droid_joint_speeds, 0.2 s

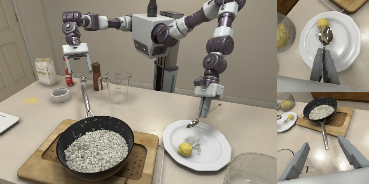R joints 96 -8 -75 50 -55 16 -107, 605 273 201, 9 79 -60, 99 -12 -1, 77. L joints 25 135 -78 116 -5 -3 -101, 251 691 98, 48 37 -80, -9 -88 -46, 6. Torso joints 700. Camera 747 1030 544, -44 -73 -52, -87 50 3

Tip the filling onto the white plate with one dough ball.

[0.16, 0.14, 0.08, 0.13, -0.13, 0.08, 0.07, 0.00, 0.34, 0.02, -0.25, -0.24, 0.21, 0.77, 0.19, 1.00, 0.000]
